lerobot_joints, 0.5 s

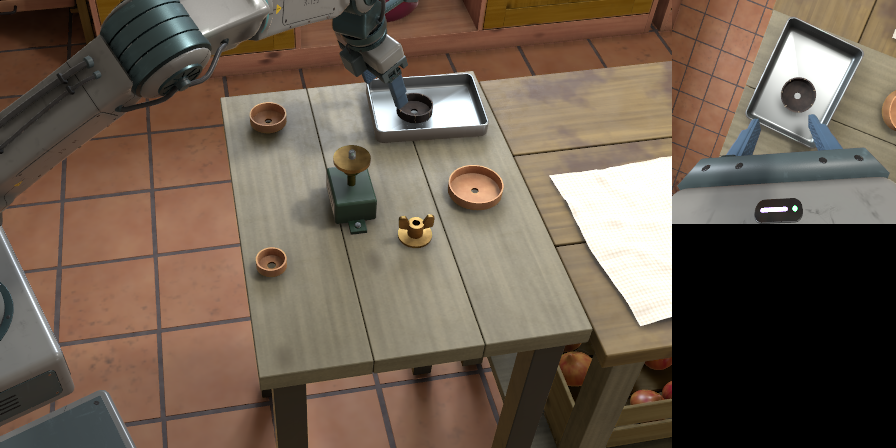R joints 16 54 40 67 -41 52 21, 776 53 61, 34 3 -94, 9 -100 0, 69. Torso joints 452. Camera 126 -851 934, 36 58 -73, 85 -52 1
{"j1.pos": 15.8, "j2.pos": 54.3, "j3.pos": 39.8, "j4.pos": 66.5, "j5.pos": -41.3, "j6.pos": 51.6, "j7.pos": 21.4, "grip.pos": 63, "t1.pos": 452.2}

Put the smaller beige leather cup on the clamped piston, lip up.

{"j1.pos": 18.6, "j2.pos": 42.0, "j3.pos": 42.3, "j4.pos": 92.0, "j5.pos": -41.6, "j6.pos": 42.8, "j7.pos": 28.5, "grip.pos": 69, "t1.pos": 452.5}
